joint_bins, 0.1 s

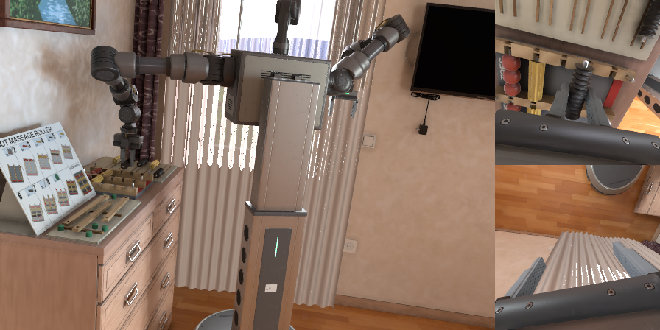R joints -12 132 2 133 -51 21 146, 344 -451 348, 0 0 -100, 0 100 0, 110. L joints 81 93 -116 120 -58 -16 -89, 251 541 87, 0 0 -100, -36 -93 0, 27. Torso joints 892. Base. Camera -1693 612 601, 93 -28 -24, -26 -96 11

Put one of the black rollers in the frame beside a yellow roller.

128 128 128 128 128 128 128 255 128 140 126 125 131 131 114 1 128 128 128 128
